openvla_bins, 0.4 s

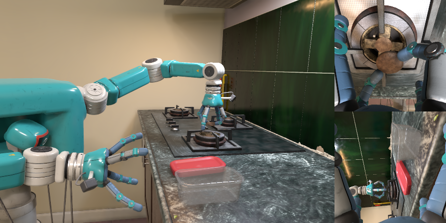R -60 131 562, 97 8 21, -22 58 79, 126, tips 0 -86 115, 86 0 115, 0 86 115, -86 0 115. L 181 52 1001, -1 98 19, 82 11 -56, 33, tips 0 22 112, 76 0 122, 0 -24 112, -75 0 122. Camera 317, 1 -98 -18

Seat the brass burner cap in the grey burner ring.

128 128 128 128 128 128 255 128 128 128 128 128 128 128 128 128 128 128 128 128 127 130 128 129 128 37 128 128 128 128 128 128 128 128 128 128 128 128
